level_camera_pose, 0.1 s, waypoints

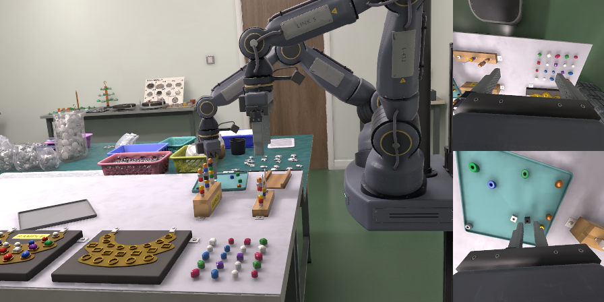R -77 399 1521, 1 100 0, 26 0 -97, 19. L 65 218 1070, 0 100 0, -20 0 -98, 110. Base. Camera 1297, -2 21 98, 100 8 0
R481600630501600500526500403019 L516555517500600500480500402110 B500500500

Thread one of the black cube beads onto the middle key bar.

R481600631501600500524500403019 B500499500
